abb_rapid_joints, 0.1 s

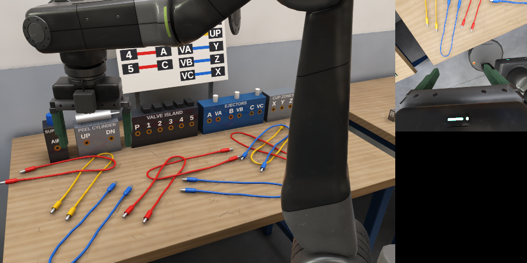R joints -68 19 79 0 82 68, 284 389 304, 0 0 -100, 0 -100 0, 110. Torso joints 478. Base. Camera -310 237 642, 88 -6 -48, -6 -100 2
MoveAbsJ [-68.4,19.2,79.3,0.0,81.5,68.4], vmax, fine, tool0;
g_MoveTo 110.0;
Set_torso [477.6];
Set_base [0.0,0.0,0.0];

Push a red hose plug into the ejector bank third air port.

MoveAbsJ [-68.4,19.3,79.1,0.0,81.6,68.4], vmax, fine, tool0;
Set_base [2.8,-0.5,0.0];
